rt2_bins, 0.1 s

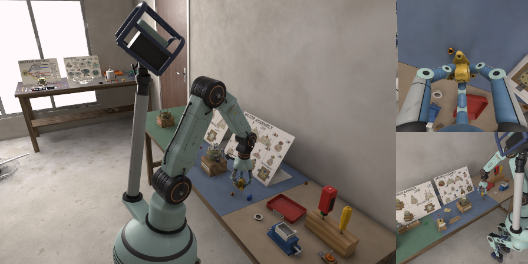R 368 11 78, 0 1 -100, 97 -25 0, 27, tips 0 -21 146, 18 11 146, -19 11 146. Base. Camera -450 -710 865, 54 72 -43, 80 -60 1

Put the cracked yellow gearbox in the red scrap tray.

0 137 108 131 128 128 128 235 128 128 128 128 128 128 128 128 128 128 128 128
